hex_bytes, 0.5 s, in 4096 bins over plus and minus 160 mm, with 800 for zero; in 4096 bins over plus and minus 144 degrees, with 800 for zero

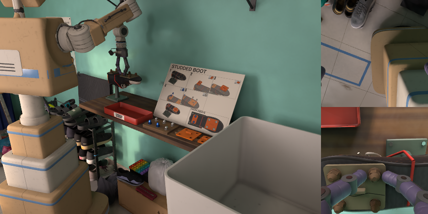R -223 328 1452, 0 100 0, -72 0 70, 19, tips 0 -18 146, 0 17 146. L -741 542 1419, 0 100 0, 97 0 -26, 126, tips 0 75 146, 0 -74 147. Base. Camera 1269, 0 35 94, 100 0 0

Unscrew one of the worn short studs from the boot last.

802802808802800B63D8F800800800800800800800800800800800800000800800800800800800800800800
